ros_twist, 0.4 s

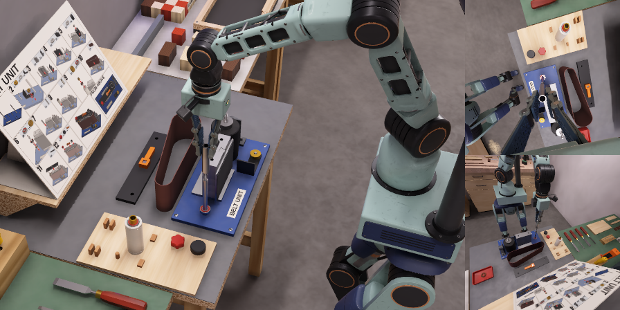R 478 108 232, 0 -1 -100, 100 0 0, 16. Base. Camera 96 1234 1400, 19 -68 -71, -95 -30 3

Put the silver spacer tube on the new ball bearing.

twist: {linear: {x: 0.002, y: 0.001, z: -0.076}, angular: {x: 0.00, y: 0.00, z: 0.00}}
gripper: {position: 0.008}
cmd_vel: {linear: {x: 0.000, y: 0.000}, angular: {z: 0.000}}
